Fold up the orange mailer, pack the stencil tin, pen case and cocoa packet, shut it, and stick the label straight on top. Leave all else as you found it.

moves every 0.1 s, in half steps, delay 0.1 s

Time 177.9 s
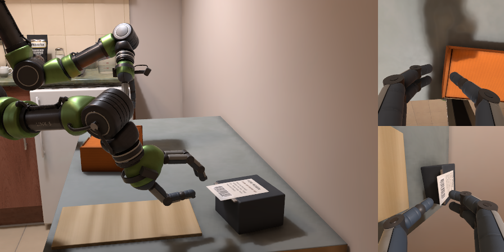C516 R505588445583544533541410517026t500478645i512521646m488521647e386548463 L449577585504600501500501400030t500524645i512477646m488477647e366550591

R547530520502500494500m500498499
R546520521m500499500
R540510520t500502500i500498500m500498500
R526504512t500500501i500500501m500500501
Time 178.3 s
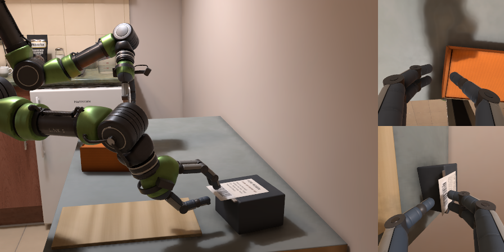C516 R513592448584542534539409516022t500480645i512519646m488519646e392546463 L449577585504600501500501400030t500524645i512477646m488477647e366550591

R514498508i500500501
R505498504t500499500i500501500
hold
hold
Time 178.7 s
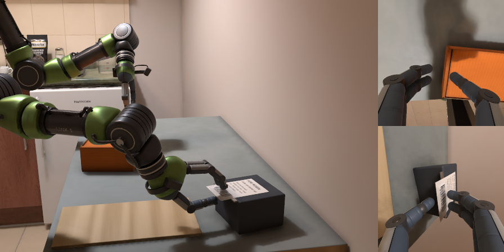C516 R515592449584542534539409516022t500480645i512519647m488519647e394545463 L449577585504600501500501400030t500524645i512477646m488477647e366550591

Rt500505500i500495500m500495500
Rm500494499
Ri500495500m500494499
Rt500505500i500494500m500494500
Rt500505500i500495500m500495500
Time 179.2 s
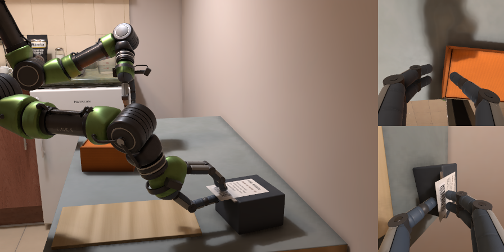C516 R515592449584542533539409516012t500484645i512515647m488514646e394545463 L449577585504600501500501400030t500524645i512477646m488477647e366550591

Rt500505500i500495500m500495500
Rt500505500i500494500m500494500
Rt500505500i500494500m500495500
Rt500505500i500495500m500495500
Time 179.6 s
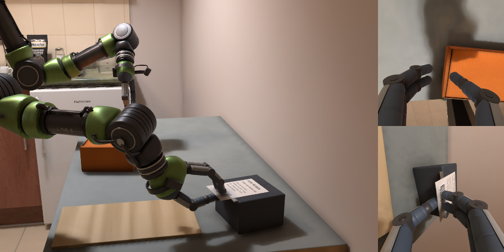C516 R515592449584542533539409516001t500490646i512509647m488508647e394545463 L449577585504600501500501400030t500524645i512477646m488477647e366550591

R491496499t500502499i500498499m500498499
R484494495t500505496i500496497m500496497
R470486490t500508495i500494496m500494496
R456478485
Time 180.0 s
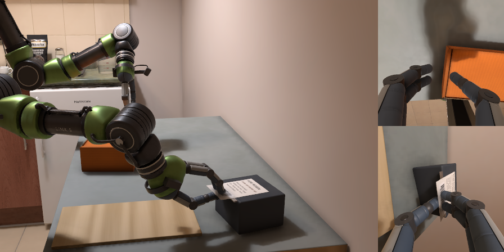C516 R514592448584542533539409516000t500492645i512507647m488507647e393545463 L449577585504600501500501400030t500524645i512477646m488477647e366550592

R439464478m500494498
R432446475t500506498i500494498m500493498
R432430475
R436422486m500494497
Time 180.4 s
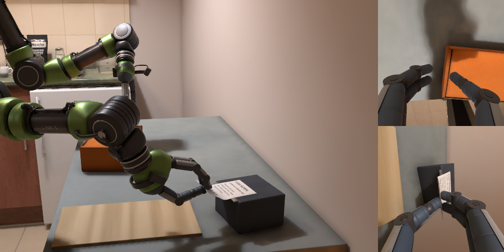C516 R505585444584542533539409516000t500493644i512507646m488506646e384549464 L449577585504600501500501400030t500524645i512477646m488477647e366550591

R438430524500504500500
R435444569500508503500
R430456602499510504500
R428460616499510504500
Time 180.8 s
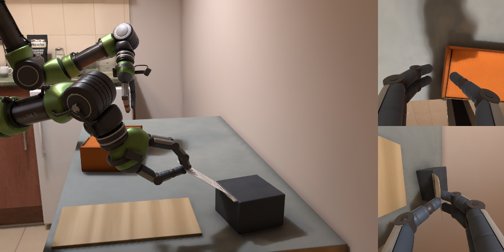C516 R495575449585543531540410515000t500493644i512507646m488506646e375553469 L449577585504600501500501400030t500524645i512477646m488477647e366550591

R427462620499510504500
R427466620500510503500
R429472621499512504500
R429478621499514504500
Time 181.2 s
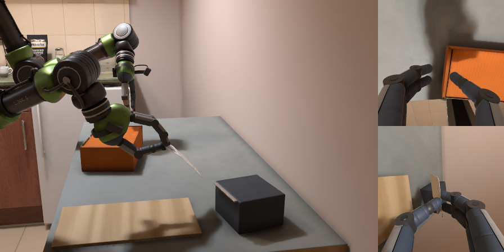C516 R483569469585546525544411513000t500493644i512507646m488506646e361555476 L449577585504600501500501400030t500524645i512477646m488477647e366550592

R429486621501514506500
R426490622501514506500
R426494622500514507500i500493497
R426494622498516506500
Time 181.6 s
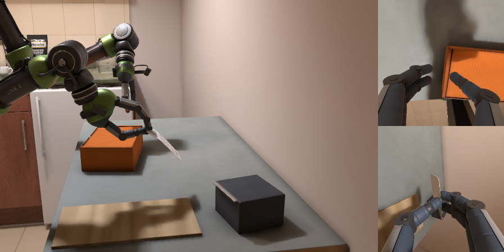C516 R471567489586549517548413509000t500493644i512507646m488506646e350556478 L449577585504600501500501400030t500524645i512477646m488477647e366550592

R426496622498516506500
R426496622500516507500
R426496622500516507500
R426496622500516507500
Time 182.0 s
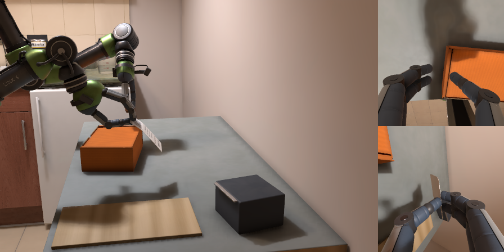C516 R459566509585552508552415505000t500493644i512506646m488506646e347556476 L449577585504600501500501400030t500524645i512477646m488477647e366550592

R426498622501514506500
R426500622501512506500
R426502622500508503500
R426506622500504503500
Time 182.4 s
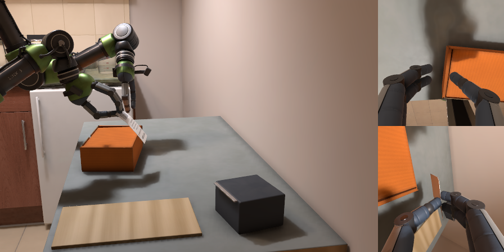C516 R447566530584555501555416501000t500493644i512506646m488506646e352556478 L449577585504600501500501400030t500524645i512477646m488477647e366550591

R427510620
R431510615
R450506582
R471504543
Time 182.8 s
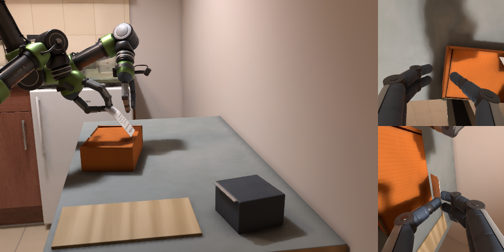C516 R436568549583555499555417500000t500493644i512506646m488506646e356556484 L449577585504600501500501400030t500524645i512477646m488477647e366550592

hold
hold
R498498499
hold
